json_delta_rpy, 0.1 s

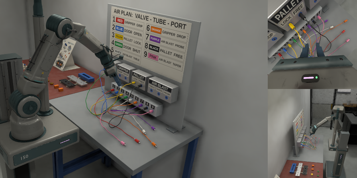R 52 572 1091, 32 39 -87, 77 -64 0, 26. Base. Camera 1134 -387 1686, -65 65 -40, 68 73 8

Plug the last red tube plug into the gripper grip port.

{"arm": {"position": {"x": 22.7, "y": -6.9, "z": -2.5}, "rotation": {"roll": -0.1, "pitch": -0.1, "yaw": -4.0}}}
